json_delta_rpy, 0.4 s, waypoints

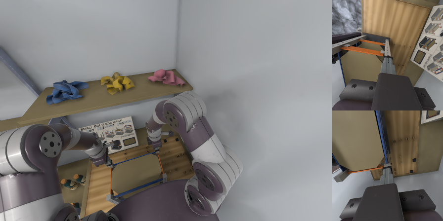R 358 -77 352, 0 0 -100, 100 0 0, 0. L 360 203 352, 1 0 -100, 100 1 1, 0. Base. Camera 19 -26 992, 69 -23 -69, -32 -95 0

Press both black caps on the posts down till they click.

{"right": {"position": {"x": 29.7, "y": -15.0, "z": 15.1}, "rotation": {"roll": 1.3, "pitch": -2.1, "yaw": -8.9}, "grip": 0.17}, "left": {"position": {"x": -16.6, "y": 19.6, "z": 19.7}, "rotation": {"roll": -1.6, "pitch": 1.4, "yaw": -9.0}, "grip": 0.20}, "base": {"forward": -0.1, "left": 0.1, "turn_left": 0.0}}
